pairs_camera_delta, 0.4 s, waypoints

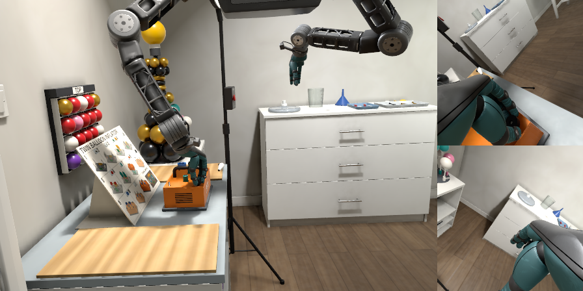R 345 -286 1566, 5 97 22, 7 -22 97, 96, tips 15 -12 123, 21 106 124, 4 106 125, -13 107 122. L -70 119 1188, 5 98 22, -45 21 -87, 16, tips 16 -28 124, 24 -57 125, 6 -60 125, -10 -40 59. Base. Camera 476, -6 -97 -22

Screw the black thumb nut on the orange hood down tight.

R: position x=+0 y=+0 z=+0 | L: position x=+0 y=+0 z=-2 rotation rx=+2.2 ry=+48.2 rz=+10.5 grip=-15 thumb thumb_x=-2 thumb_y=-13 thumb_z=-3 index index_x=-1 index_y=+7 index_z=-2 middle middle_x=+0 middle_y=+7 middle_z=-3 ring ring_x=+0 ring_y=-1 ring_z=-2 | base forward=+0 left=+0 turn_left=+0.0
